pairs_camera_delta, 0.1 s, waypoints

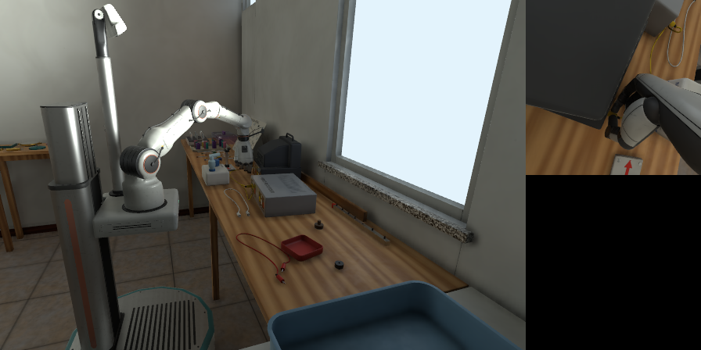R -88 -35 1876, -1 62 79, 6 79 -62, 0, tips 24 52 154, 26 78 156, 9 64 89, -14 61 79, -31 60 72. Base. Camera 1358, 2 -96 -30

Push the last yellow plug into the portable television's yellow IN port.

position x=+1 y=+0 z=+0 rotation rx=+0.1 ry=-0.1 rz=-0.2 grip=+1 thumb thumb_x=+3 thumb_y=+14 thumb_z=-6 index index_x=+3 index_y=-15 index_z=-8 middle middle_x=+0 middle_y=+0 middle_z=-1 ring ring_x=+0 ring_y=+0 ring_z=+0 little little_x=+1 little_y=-1 little_z=+0 | base forward=+0 left=+0 turn_left=+0.0
